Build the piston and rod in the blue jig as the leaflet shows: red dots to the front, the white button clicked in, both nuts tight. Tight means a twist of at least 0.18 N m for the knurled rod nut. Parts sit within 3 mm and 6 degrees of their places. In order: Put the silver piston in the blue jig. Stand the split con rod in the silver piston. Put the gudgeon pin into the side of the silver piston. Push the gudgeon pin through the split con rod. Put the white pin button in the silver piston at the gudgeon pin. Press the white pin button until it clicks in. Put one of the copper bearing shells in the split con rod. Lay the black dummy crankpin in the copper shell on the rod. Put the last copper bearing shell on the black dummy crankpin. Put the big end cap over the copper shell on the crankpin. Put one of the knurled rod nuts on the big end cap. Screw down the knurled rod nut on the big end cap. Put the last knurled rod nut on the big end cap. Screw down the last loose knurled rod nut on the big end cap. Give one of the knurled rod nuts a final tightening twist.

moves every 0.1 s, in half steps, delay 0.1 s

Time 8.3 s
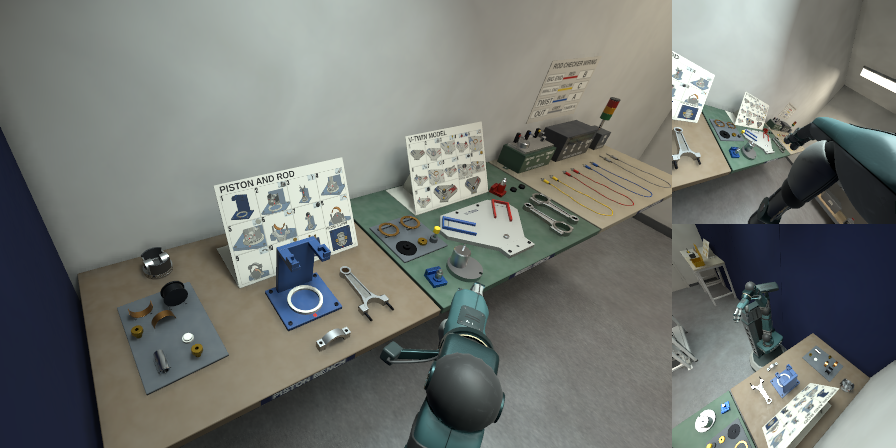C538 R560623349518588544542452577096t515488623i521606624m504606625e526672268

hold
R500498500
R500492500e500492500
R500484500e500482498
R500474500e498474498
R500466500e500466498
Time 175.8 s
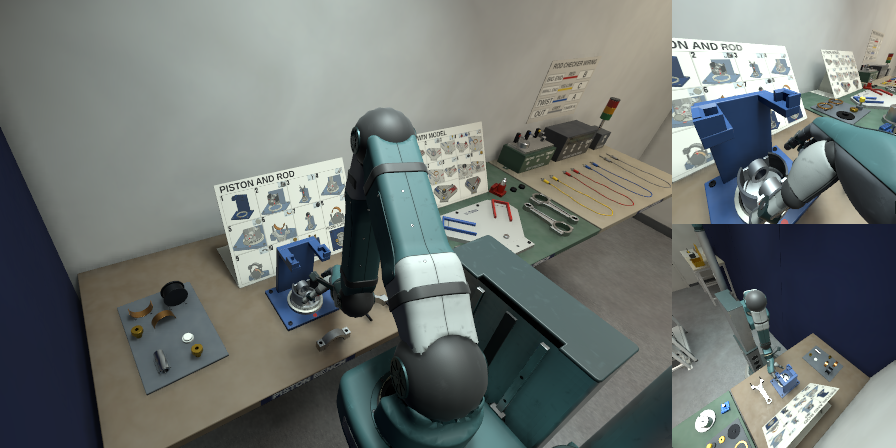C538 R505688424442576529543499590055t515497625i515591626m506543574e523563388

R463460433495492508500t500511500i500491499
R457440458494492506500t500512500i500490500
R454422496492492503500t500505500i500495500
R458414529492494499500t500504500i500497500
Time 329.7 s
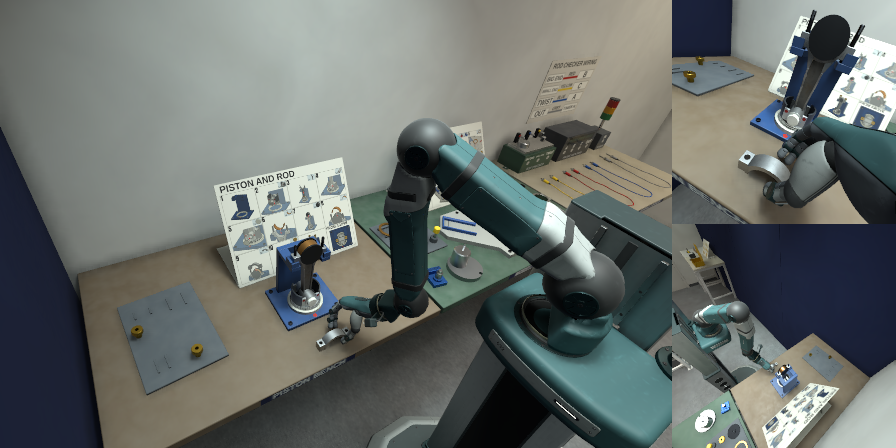C538 R522704403467592479445500584038t515521624i521573625m504573625e545570399

Ri500496500m500496500
Rt500504500i500496500m500496500
Ri500496500m500496500
Rt500504500i500496500m500496500
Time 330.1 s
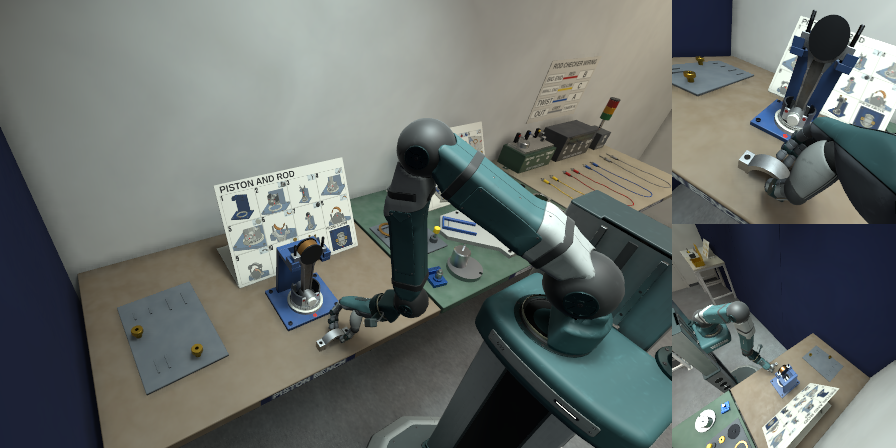C538 R522704403467592479445500584026t515526624i521568625m504567625e545570399

Rt500504500i500496500m500496500
Rt500504500i500496500m500496500
Rt500499500i500496500m500501500
Rt500503499i500499499m500499499
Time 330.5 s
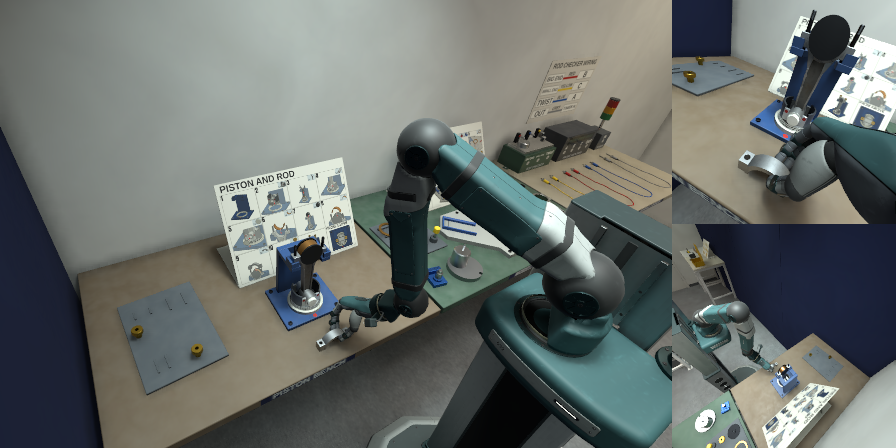C538 R522704403467592479445500584021t515528625i521563626m504564625e545570399

Rt501510497i500495498m500497499
Rt501517495i500492497m500495498
Ri500491497
Ri500490497m500495498
hold
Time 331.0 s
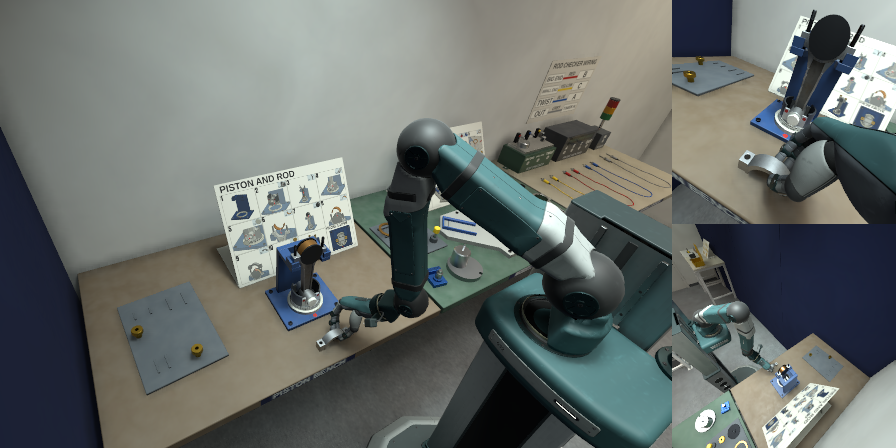C538 R522704403467592479445500584017t515531624i521563625m504563625e545570399

hold
R500484500
R498466500
R496444504
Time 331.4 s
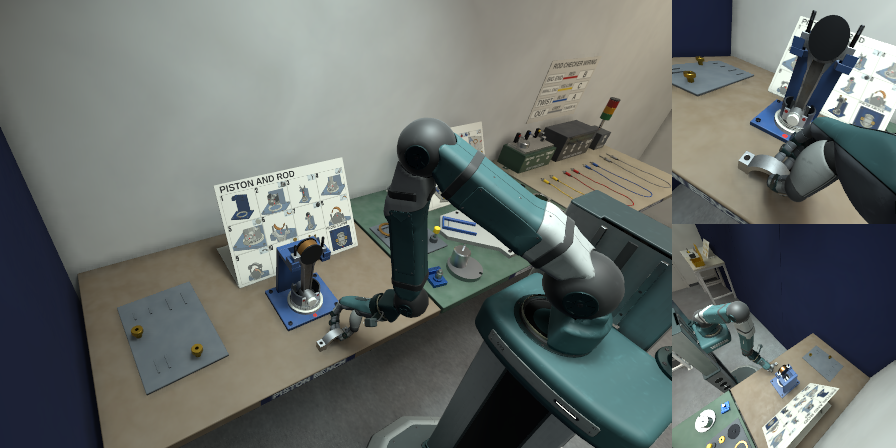C538 R522702403468592479445500584017t515531624i521563625m504563625e546566398

R489426507
R479414512
R470408518
R466406521
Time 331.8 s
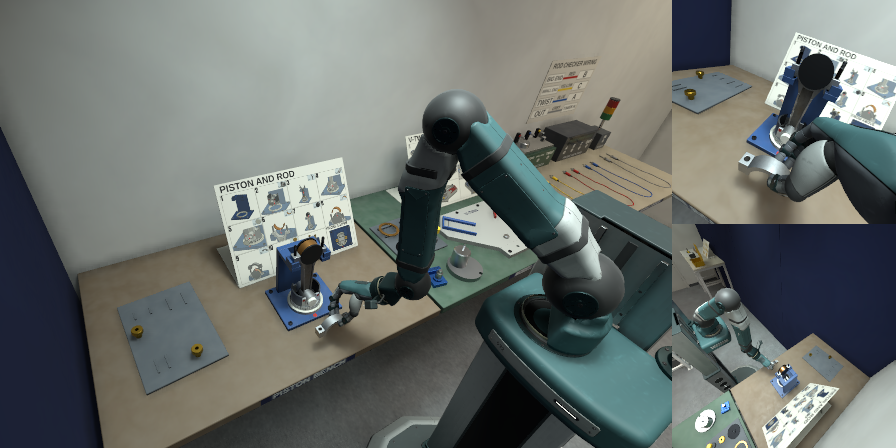C538 R519686405467592479445500584017t515531624i521563625m504563625e557549392

R462404525
R462406525500502500500
R462410527
R464422525
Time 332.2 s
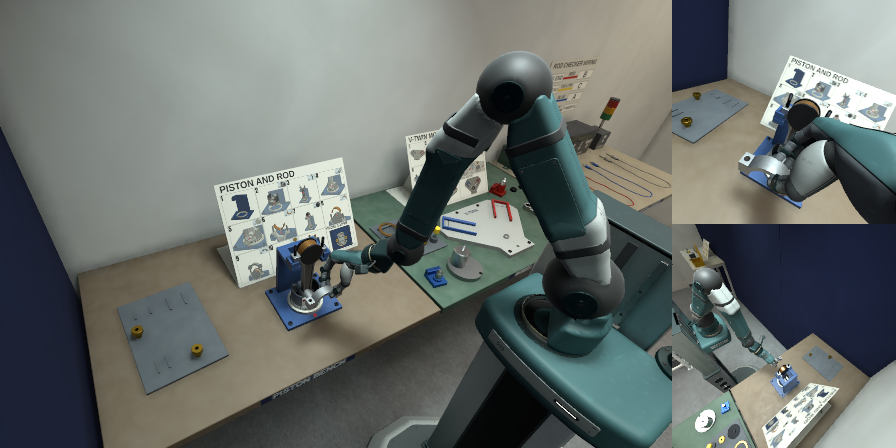C538 R511667410467592479446500584017t515531624i521563625m504563625e571535384

R468436522
R481462513t502515495m500494498
hold
hold
